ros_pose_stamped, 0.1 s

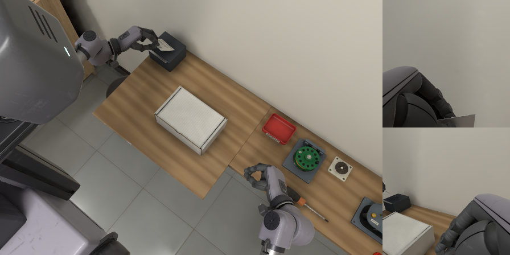R 441 -272 213, -7 67 -74, 96 26 14, 0, tips 15 41 124, 21 51 125, 5 49 125, -12 41 61, -27 39 55. L 655 291 152, 57 -57 -59, -71 2 -71, 0, tips 15 -42 123, 21 -53 125, 5 -55 124, -12 -42 56, -28 -39 51. Base. Camera 163 -250 1132, 29 21 -93, 61 -79 1
right_pose: {position: {x: 0.4411, y: -0.2718, z: 0.2133}, orientation: {x: -0.547, y: -0.754, z: -0.269, w: 0.244}}
right_gripper: {position: 0.0000}
right_thumb: {thumb_x: 0.0150, thumb_y: 0.0406, thumb_z: 0.1240}
right_index: {index_x: 0.0207, index_y: 0.0510, index_z: 0.1254}
right_middle: {middle_x: 0.0050, middle_y: 0.0489, middle_z: 0.1246}
right_ring: {ring_x: -0.0115, ring_y: 0.0413, ring_z: 0.0606}
right_little: {little_x: -0.0274, little_y: 0.0387, little_z: 0.0550}
left_pose: {position: {x: 0.6553, y: 0.2909, z: 0.1524}, orientation: {x: -0.536, y: 0.713, z: -0.448, w: 0.065}}
left_gripper: {position: 0.0000}
left_thumb: {thumb_x: 0.0151, thumb_y: -0.0423, thumb_z: 0.1228}
left_index: {index_x: 0.0210, index_y: -0.0530, index_z: 0.1246}
left_middle: {middle_x: 0.0050, middle_y: -0.0545, middle_z: 0.1244}
left_ring: {ring_x: -0.0117, ring_y: -0.0422, ring_z: 0.0563}
left_little: {little_x: -0.0276, little_y: -0.0394, little_z: 0.0512}
base: {forward: 0.0000, left: 0.0000, turn_left: 0.000}

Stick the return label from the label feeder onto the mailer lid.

right_pose: {position: {x: 0.4407, y: -0.2717, z: 0.2132}, orientation: {x: -0.548, y: -0.754, z: -0.268, w: 0.244}}
right_thumb: {thumb_x: 0.0148, thumb_y: 0.0441, thumb_z: 0.1229}
right_index: {index_x: 0.0207, index_y: 0.0489, index_z: 0.1246}
right_middle: {middle_x: 0.0050, middle_y: 0.0484, middle_z: 0.1250}
right_ring: {ring_x: -0.0115, ring_y: 0.0413, ring_z: 0.0607}
right_little: {little_x: -0.0274, little_y: 0.0387, little_z: 0.0551}
left_pose: {position: {x: 0.6420, y: 0.2921, z: 0.1744}, orientation: {x: -0.536, y: 0.712, z: -0.449, w: 0.065}}
left_thumb: {thumb_x: 0.0161, thumb_y: -0.0488, thumb_z: 0.1206}
left_index: {index_x: 0.0209, index_y: -0.0468, index_z: 0.1221}
left_middle: {middle_x: 0.0050, middle_y: -0.0519, middle_z: 0.1223}
left_ring: {ring_x: -0.0115, ring_y: -0.0417, ring_z: 0.0560}
left_little: {little_x: -0.0272, little_y: -0.0389, little_z: 0.0518}
base: {forward: -0.0002, left: -0.0001, turn_left: 0.000}
